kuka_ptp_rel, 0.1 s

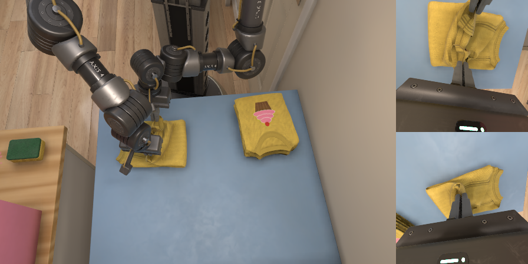R joints 77 -20 -123 45 -63 16 -26, 512 59 850, -9 -1 -100, 12 -99 -1, 3. L joints 15 9 -59 111 16 -105 51, 392 45 854, 25 3 -97, 13 -99 0, 2. Torso joints 848. Camera 757 291 1687, -38 -10 -92, -24 97 -1

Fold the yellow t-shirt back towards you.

R: PTP_REL {A1 -0.08, A2 -0.13, A3 -0.14, A4 -0.35, A5 0.04, A6 0.18, A7 -0.14}
R: GRIP(0.7)
L: PTP_REL {A1 0.01, A2 -0.04, A3 0.01, A4 -0.06, A5 0.00, A6 0.00, A7 -0.02}
L: GRIP(0.0)
